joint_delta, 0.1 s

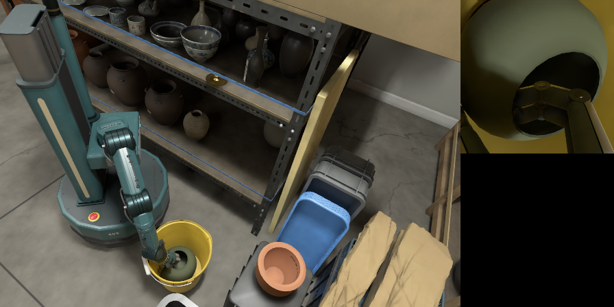R joints 72 2 115 45 51 30 -136, 269 -411 114, 37 10 -92, 89 24 38, 56, tips 0 -84 109, 10 -13 93, -10 -14 92. Torso joints 237. Camera 276 -914 1424, 22 65 -73, 97 -21 11

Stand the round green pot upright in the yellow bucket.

R498500499503501494499482t500508506i500497497m500498498
